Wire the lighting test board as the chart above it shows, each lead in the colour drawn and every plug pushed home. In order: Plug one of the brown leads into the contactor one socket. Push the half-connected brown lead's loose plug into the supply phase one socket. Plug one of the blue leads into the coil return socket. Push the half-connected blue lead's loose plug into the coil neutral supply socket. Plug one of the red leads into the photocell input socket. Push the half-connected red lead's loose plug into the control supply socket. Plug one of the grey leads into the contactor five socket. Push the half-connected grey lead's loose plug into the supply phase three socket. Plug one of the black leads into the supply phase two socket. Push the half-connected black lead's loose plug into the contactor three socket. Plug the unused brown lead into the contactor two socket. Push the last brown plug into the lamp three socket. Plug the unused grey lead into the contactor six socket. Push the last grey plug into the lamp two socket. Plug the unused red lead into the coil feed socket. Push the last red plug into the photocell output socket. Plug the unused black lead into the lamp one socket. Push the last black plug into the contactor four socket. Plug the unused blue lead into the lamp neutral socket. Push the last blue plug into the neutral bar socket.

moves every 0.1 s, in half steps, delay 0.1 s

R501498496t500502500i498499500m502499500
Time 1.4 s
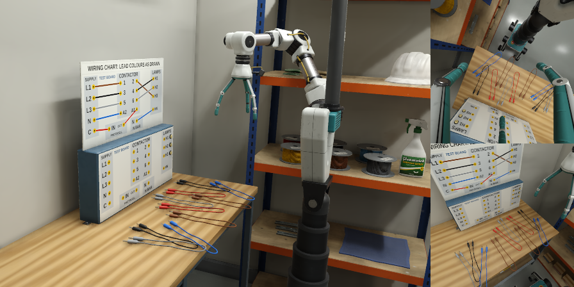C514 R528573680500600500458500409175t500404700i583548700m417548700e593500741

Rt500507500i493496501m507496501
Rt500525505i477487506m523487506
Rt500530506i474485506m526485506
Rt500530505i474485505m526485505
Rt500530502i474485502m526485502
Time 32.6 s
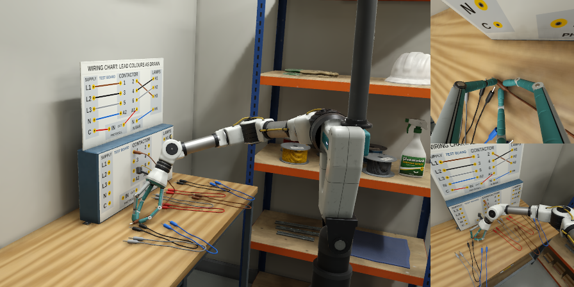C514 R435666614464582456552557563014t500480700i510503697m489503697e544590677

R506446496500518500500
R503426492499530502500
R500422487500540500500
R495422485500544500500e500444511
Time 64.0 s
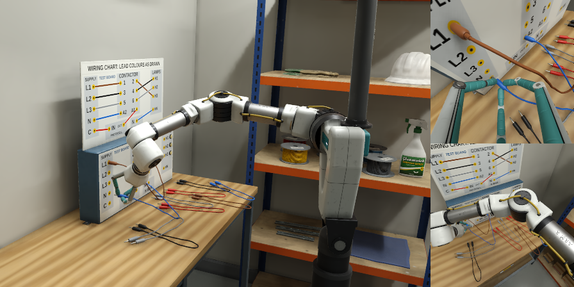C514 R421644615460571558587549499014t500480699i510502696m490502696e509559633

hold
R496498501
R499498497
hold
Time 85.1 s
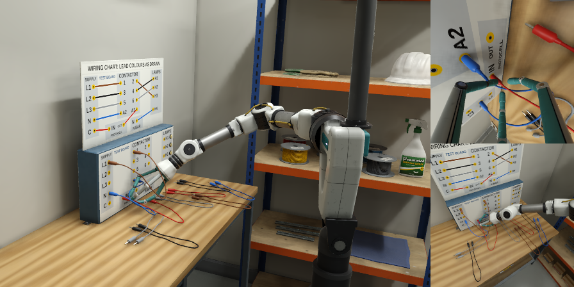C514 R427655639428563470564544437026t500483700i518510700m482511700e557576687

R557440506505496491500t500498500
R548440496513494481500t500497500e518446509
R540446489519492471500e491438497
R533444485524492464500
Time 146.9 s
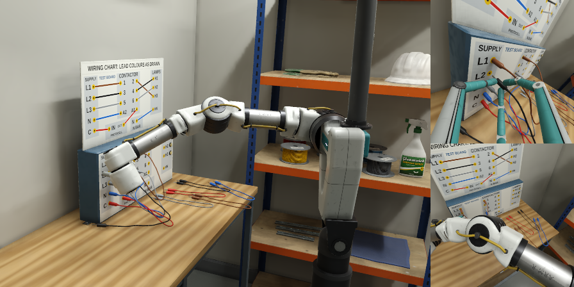C514 R419624615473528592596519522014t500480700i511502696m491502696e503560593

hold
hold
hold
hold
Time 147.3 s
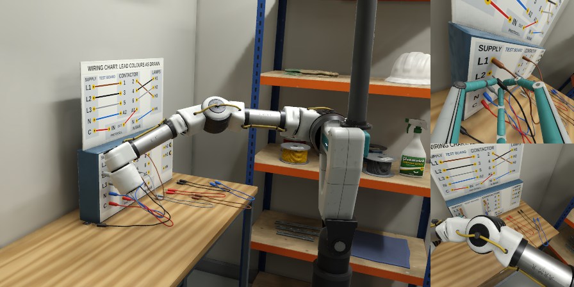C514 R419624615473528592596519522014t500480700i511502696m491502696e503560593

hold
R497494503497496497500
R491492507496492492500
R486492508
R486496508
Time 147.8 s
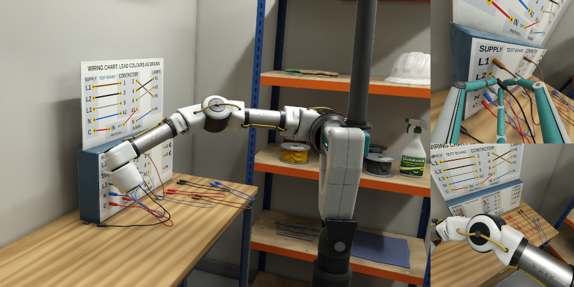C514 R418624615472529591596518523014t500480700i511502696m491502696e503559595

R484496503
R484496503
R485496501e498524493
R485496501e499526497
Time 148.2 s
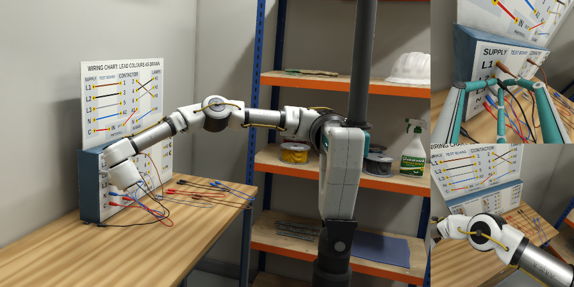C514 R416624617471530591595516525014t500480700i510503696m490502696e503560595

R489496502
R490496503
R494496504
hold
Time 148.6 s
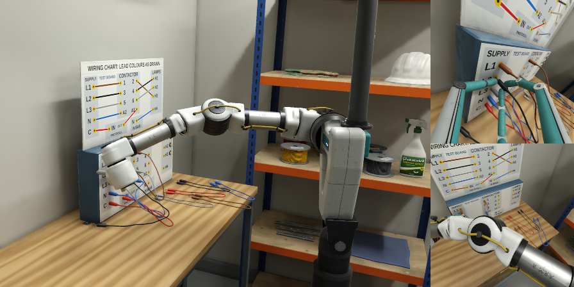C514 R414624616471531591596516524016t500480700i509507697m489505696e503563594

hold
hold
hold
hold
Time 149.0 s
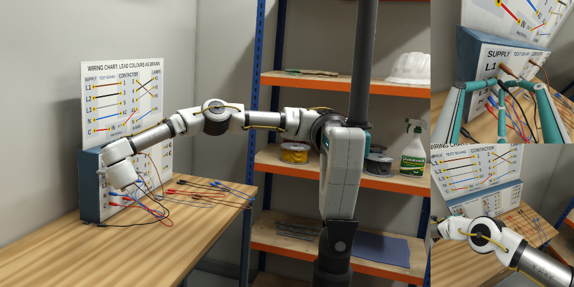C514 R414624616471531591596516525016t500480700i509507697m489505696e503563594

hold
hold
hold
Ri484489494m518491494
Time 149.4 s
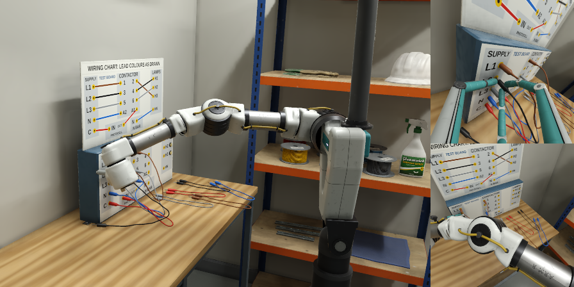C514 R414624616471531591596516525016t500480700i509507697m489505696e503563594

Ri479486489m523488489
hold
Rm522492490
Ri480490491m521495492
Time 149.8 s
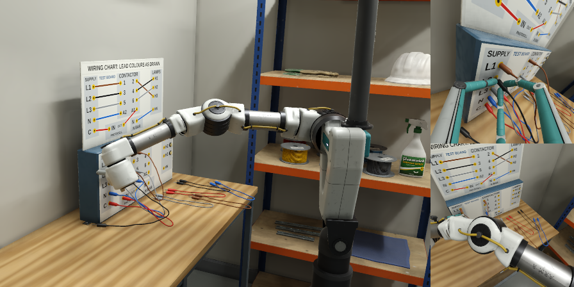C514 R414624616471531591596516525013t500480700i509504696m490500695e503563594

Rm520496492
hold
hold
hold
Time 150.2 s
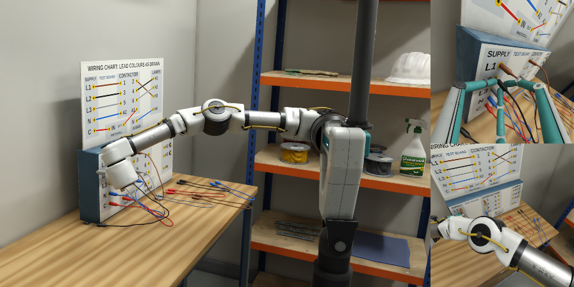C514 R414624616471531591596516525013t500480700i508504696m490500695e503563594

hold
hold
R496496505
R493496506
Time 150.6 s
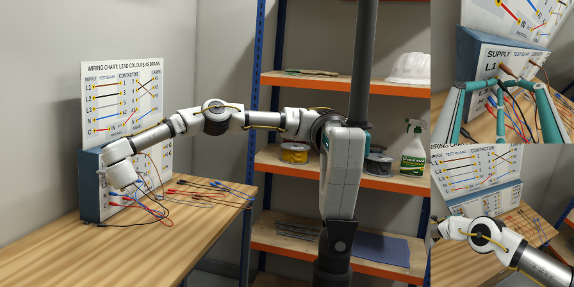C514 R414624616471531591596516525013t500480700i508504696m490500695e503563594

hold
hold
hold
hold
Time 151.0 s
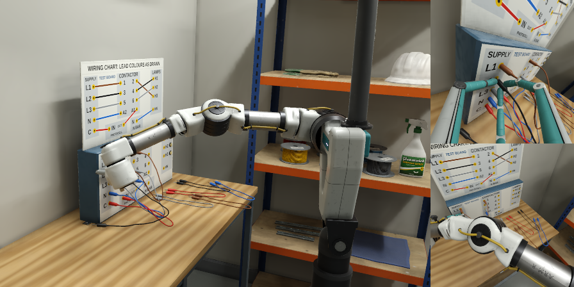C514 R414624617471531591596516525013t500480700i508504696m490500695e503563594

hold
hold
Ri487494496m512500497
R501498503t500498500i513508504m489513505
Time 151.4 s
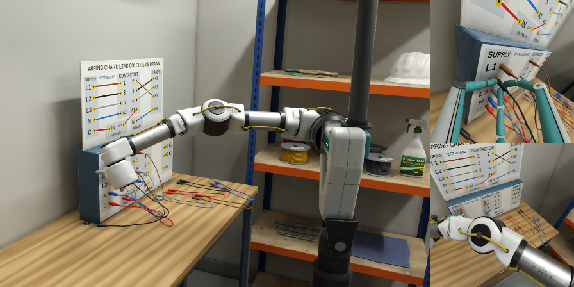C514 R414624617471530591596516525013t500480700i509504696m490500695e503563594

R504498501i515509505m488515506
R510498502i516508504m487514505
R515496499i512507503m496503501
R522494499501502503500i510507502m502497499
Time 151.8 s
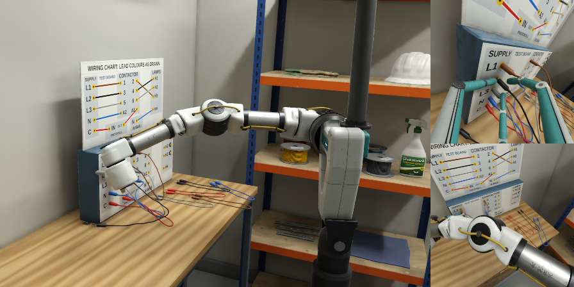C514 R413624617471530591595516525034t500478700i518509700m478515701e503563595

R524494498501504504500
R525496496502504505500m503497499
R524498494502506507500i502503500
R519498494t500501500i500501500
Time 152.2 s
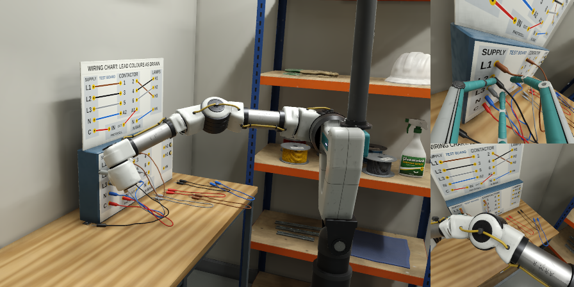C514 R417624617472529591595518524036t500477700i525514701m481511700e503561596

Ri498500500
R507498498i498499499
Rt500503499i497498499
Ri497498499
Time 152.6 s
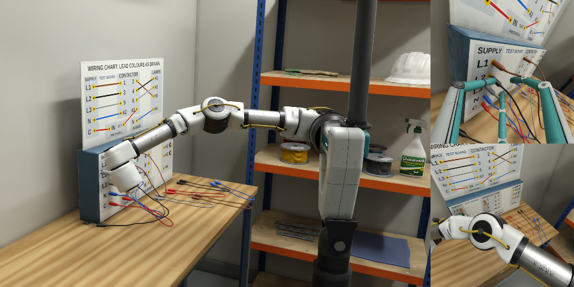C514 R418624617473528592595520522035t500477700i523514700m481511699e503561596

Ri497498499
Ri498498499
Rt500503500i498498500
Ri499498500
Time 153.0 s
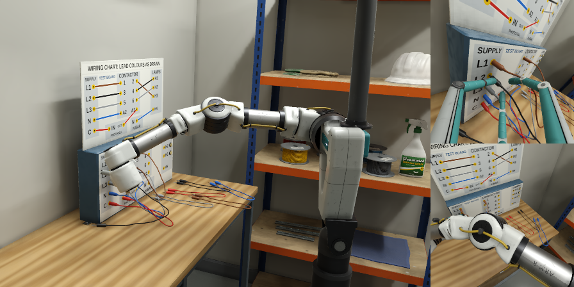C514 R418624617473528592595520522032t500477699i519512699m481511699e503561596

hold
Ri483490497m517490497
Rt500503499i483490497
Ri485491497m515491497
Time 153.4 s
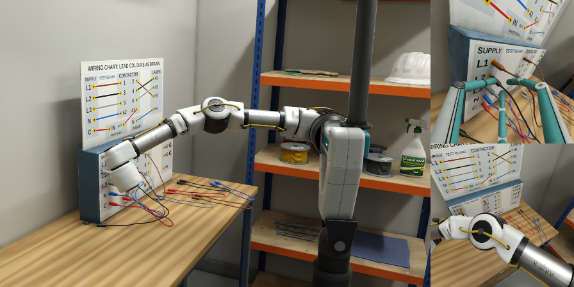C514 R418624617473528592595520522018t500477700i510506698m489506698e503561596

hold
hold
hold
hold
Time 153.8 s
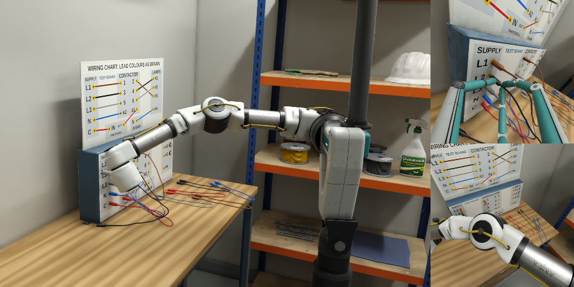C514 R419624617473528592595520522012t500477700i506503698m493505699e503561596

hold
hold
hold
hold
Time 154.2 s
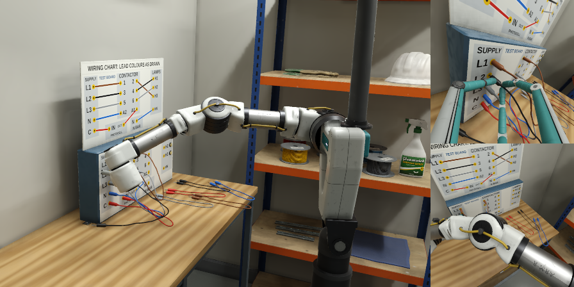C514 R419624617473528592595520522012t500477700i506503698m493505699e503561596

R493496502
R483496505
R476496506
R474496507t500502500
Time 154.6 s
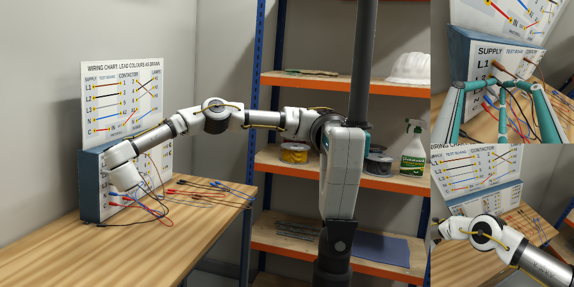C514 R417624617473528592596520522012t500480699i506506698m493507699e503562595

R476498508
Ri492490496m510489495
Ri487483493m515481492
Ri486478492m515477490
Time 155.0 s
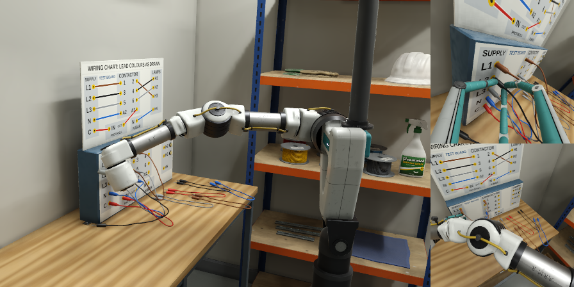C514 R416624617474528592596519521013t500481699i506508698m494508699e503564593

Ri487476491m515474489
Ri486475490m514473488
Ri485476489m514474488
hold
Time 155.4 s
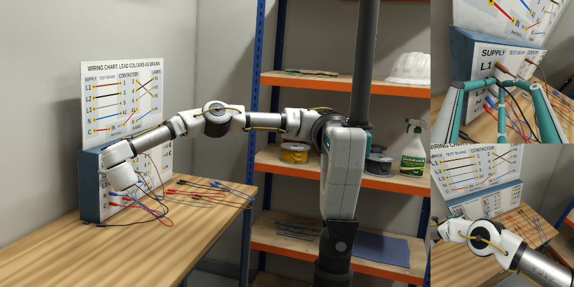C514 R416624617474528592596519521011t500476700i506500697m494501697e503564593

hold
hold
hold
hold
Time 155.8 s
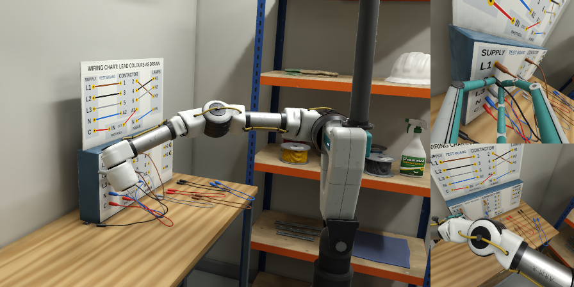C514 R416624617474528592596519522011t500476700i506500697m494501697e503564593

hold
hold
hold
R490496503t500506499i511510502m490509502
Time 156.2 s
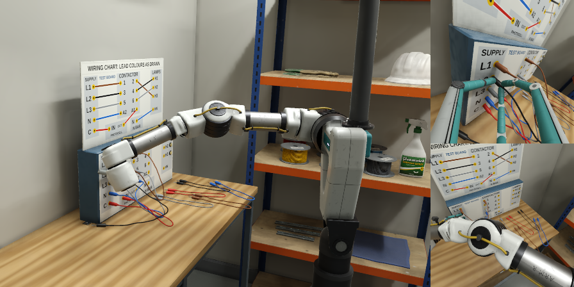C514 R416624617473528592596520522011t500476700i506500697m494501697e503564593

R496496501i514512503m486512503
R501496498i516513503m485512503
R515496495t500502500i512510501m493506501
R521494489m500499500
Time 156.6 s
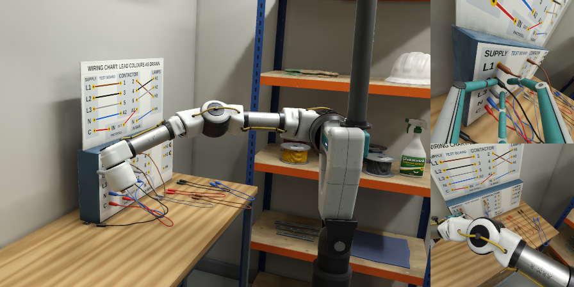C514 R415624617473528592596520522030t500481699i519511700m480512700e503564594

R522494480497500501500m503497499
R521498467485498505500i501501500m503498500
R517500455473496509500t500500501i499499500m502499500
R507506451461494513500t500498500i496497500
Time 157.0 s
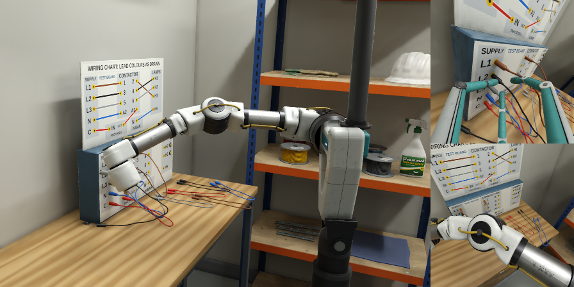C514 R418624613471533590595523522031t500482699i523515700m482510700e503560596

R498512452456492516500t500498500i495495500
R490518458454492515500i496496500
R486522463454492515500
R482526468452492514500i499499500
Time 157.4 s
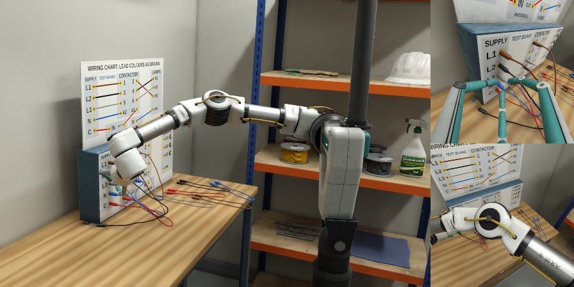C514 R417628606465549580592535519027t500480699i518511699m483510699e504556602

R482530474452492514500
R481534482452492514500
R481536489453492513500
R484538490451492512500
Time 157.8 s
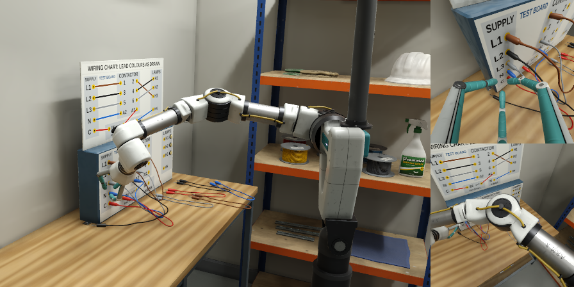C514 R412635601457567560588547511027t500480699i518510699m483510699e505555615

R488540491451492512500
R498542495451490512500
R506546500451490512500
R513546505452492510500
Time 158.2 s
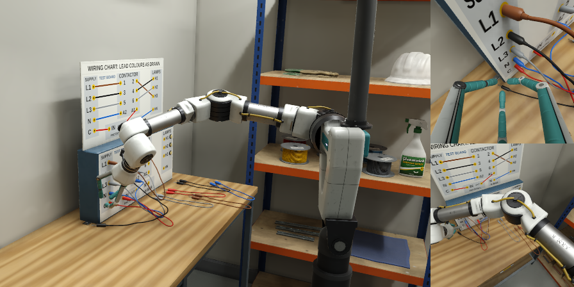C514 R410642599450576541584553502027t500480699i518510699m483510699e507557626

R516548508452492510500
R512548507454492509500
R510548508459492508500
R505534504470494506500
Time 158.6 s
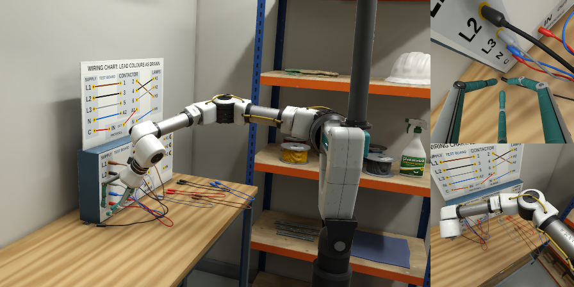C514 R412651599445582518582557491027t500480699i518510699m483510699e513563643

R502520501
R501508498
hold
hold
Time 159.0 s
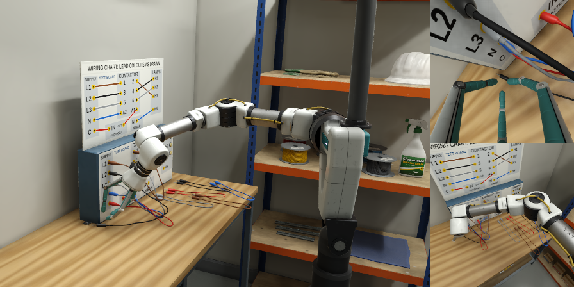C514 R412655599443582508581558487027t500480699i518510699m483510699e516567650

hold
R503510510501498485500
R504520518504496472500
R503528520504494467500
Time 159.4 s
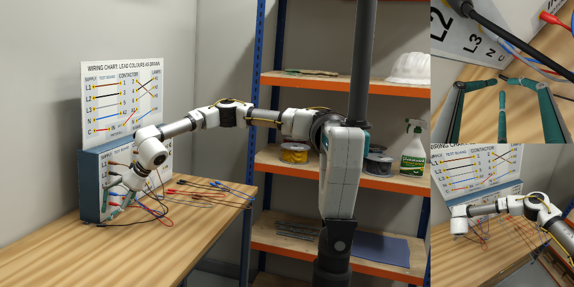C514 R412656600446584509583555488027t500480699i518510699m483510699e516568650

R503532514503494474500
R504532508501496485500
R504530501
R503522499
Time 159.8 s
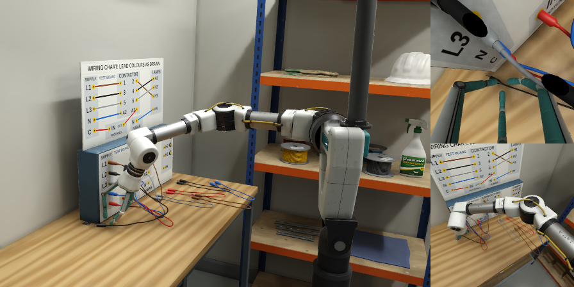C514 R413662602458590509590543491027t500480699i518510699m483510699e514571646

hold
R503502499
hold
hold
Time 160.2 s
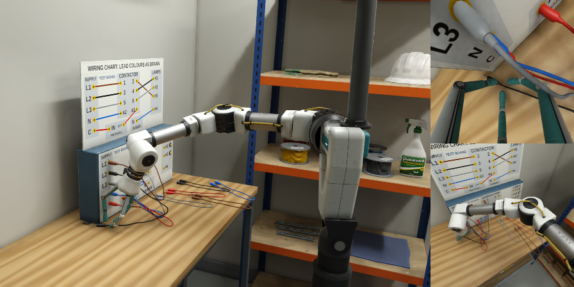C514 R413664602458590508590543491027t500480699i518510699m483510699e514573645

hold
hold
hold
Ri494497500m506497500
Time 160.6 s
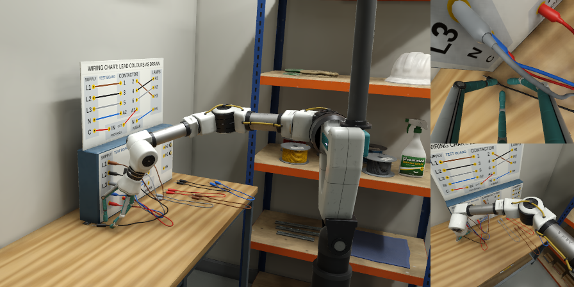C514 R413664602458590508590543491027t500480699i518510699m483510699e514573646

Ri485492498m514492498
hold
hold
hold
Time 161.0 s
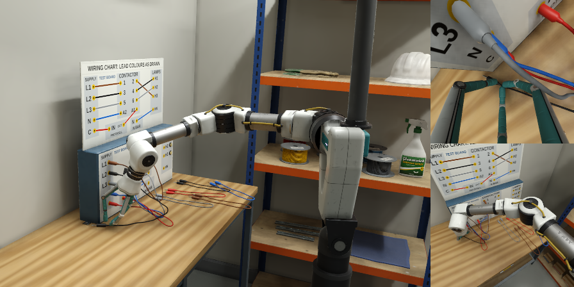C514 R413664602458590508590543491008t500480699i505503698m494503698e514573646

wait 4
R510496491500510500500
R519496483500520500500e491488484
R526496475500528500500
R527494472500530500500
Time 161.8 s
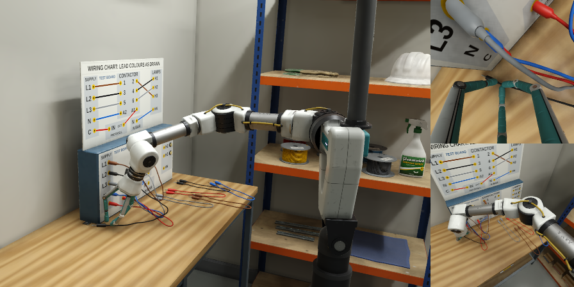C514 R415664601459590511589542485008t500480699i505503698m495503698e513572645

R530496471500530500500
R529496472500530500500
R529496474500530500500
R526496475502530501500
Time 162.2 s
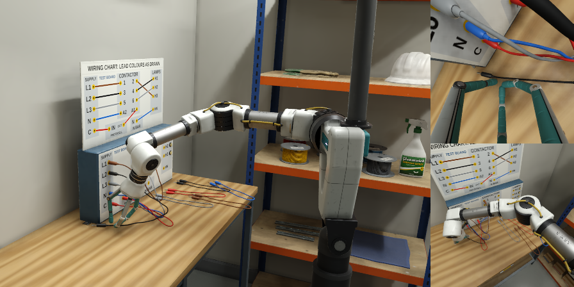C514 R419664598461590517585543470008t500480699i505503698m495503698e512570641

R520496482
R512498490501512498500
hold
hold
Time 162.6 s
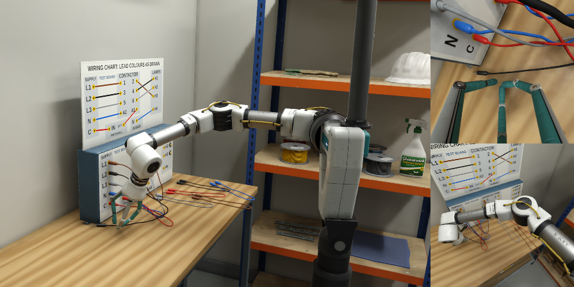C514 R422664595463590522582543461008t500480699i505503698m495503698e510569638

hold
hold
Ri512507501m488507501
hold
hold
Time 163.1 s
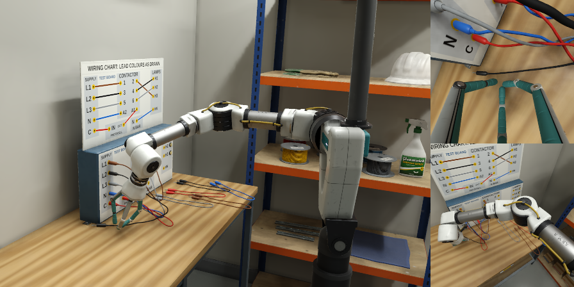C514 R422664596464591522582542461021t500480699i513507699m486507699e510569638

hold
hold
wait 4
R503480497
R501466496
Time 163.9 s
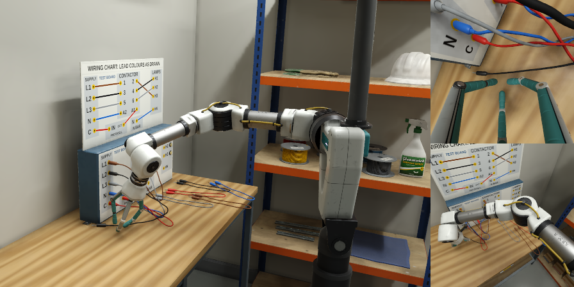C514 R422664596464591522582542461026t500480699i517510699m483510699e510569638

R499456496499490502500
R500460494497480501500
R498464493495470502500
R496468492495466502500
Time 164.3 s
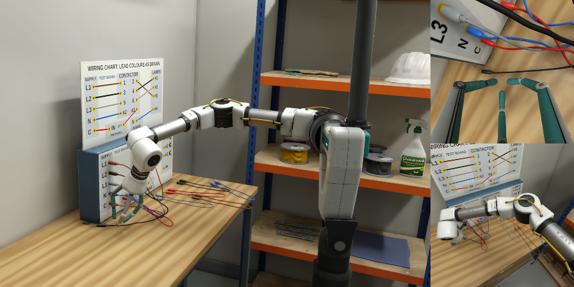C514 R422658595462591519584542466026t500480699i517510699m483510699e511566640

R496476492495474502500
R498486493497484501500
hold
hold
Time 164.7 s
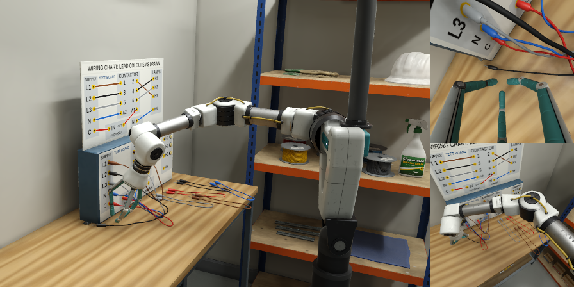C514 R421655594459591511587542476026t500480699i517510699m483510699e513565644

hold
hold
R500492500504500512500
R495488502506500524500
R485486507507496528500
